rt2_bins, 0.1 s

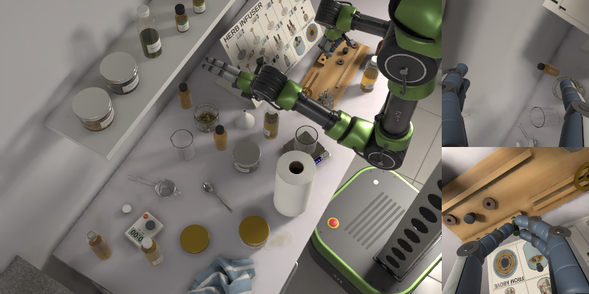R 487 -107 97, 5 7 -100, 12 99 7, 3, tips 0 -11 145, 12 8 146, -12 12 146. L 550 334 305, 92 14 -36, -27 -43 -86, 126, tips 0 75 145, 12 -74 147, -12 -74 147. Base. Camera -200 951 1588, 39 -30 -87, -68 -74 -5

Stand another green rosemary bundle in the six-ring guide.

0 118 137 131 128 128 141 255 128 128 128 128 128 128 128 128 128 128 128 128 128 128 128 0 128 128 128 128 128 128 128 128 128 128 128 128
